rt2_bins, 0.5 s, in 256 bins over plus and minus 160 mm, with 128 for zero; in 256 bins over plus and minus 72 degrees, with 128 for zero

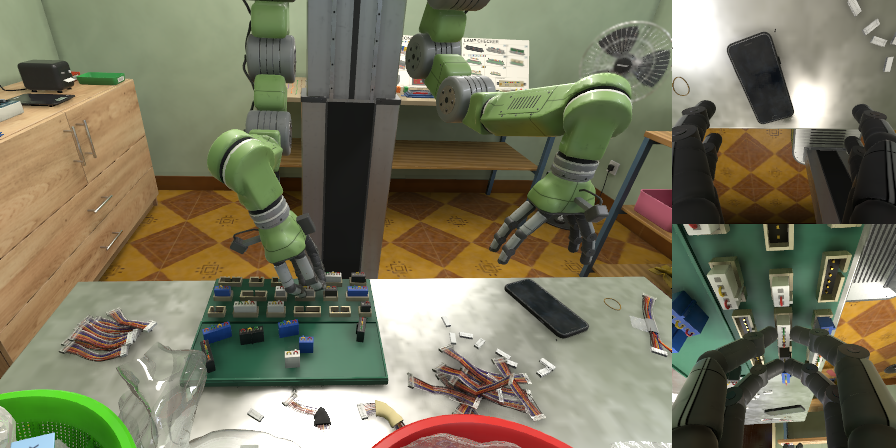R 474 -105 50, -2 41 -91, -100 2 3, 10, tips 19 -13 146, 18 13 147, -18 7 146, -18 -7 145. L 467 302 117, 0 0 -100, 0 -100 0, 126, tips 18 74 147, 18 -74 147, -18 -74 147, -18 74 147. Base. Camera 998 -104 490, -85 6 -51, 5 100 4

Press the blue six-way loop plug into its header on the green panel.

0 128 128 128 128 128 128 222 128 125 128 128 131 128 128 136 129 128 120 129 128 128 128 128 128 128 0 128 128 128 128 128 128 128 128 128 128 128 128 128 128 128
